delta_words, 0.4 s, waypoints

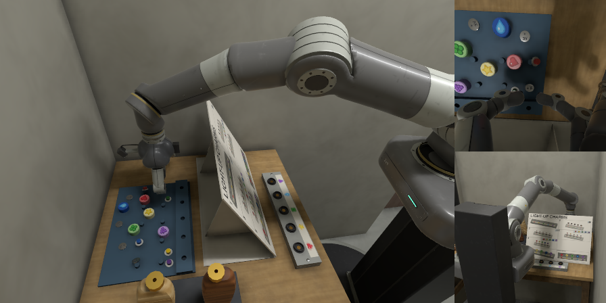R -183 583 536, 0 100 -1, -15 1 99, 21, tips 0 -23 158, 30 125 157, 0 21 160, -30 123 159. Base. Camera 1451, 3 64 77, 100 -4 0

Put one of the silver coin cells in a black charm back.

R down 30 near 1 cw 1 close 1t500500500i500500500r500503498 B500500500
